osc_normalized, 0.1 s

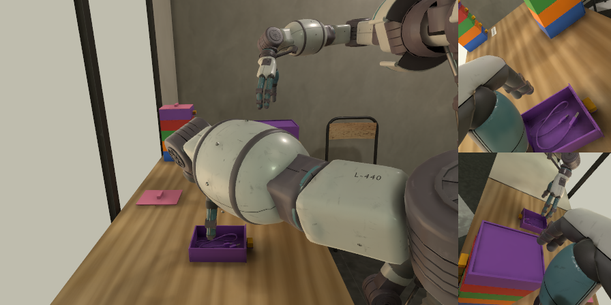R 424 -404 338, -2 0 -100, 33 95 0, 119, tips 21 -19 149, 30 135 151, 6 135 152. L 606 83 126, 0 0 -100, 2 100 0, 119, tips 21 19 149, 30 -131 153, 5 -136 152. Base. Camera 540 757 509, 3 -95 -31, -100 -3 -3

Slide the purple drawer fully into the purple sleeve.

[0.000, 0.000, 0.000, 0.000, 0.000, 0.000, -1.00, 0.000, 0.000, 0.000, 0.000, 0.000, 0.000, 0.000, 0.000, 0.000, -0.025, -0.022, -0.031, 0.000, 0.000, 0.000, -1.00, 0.000, 0.000, 0.000, 0.000, 0.000, 0.000, 0.000, 0.000, 0.000, 0.000, 0.000, 0.000]
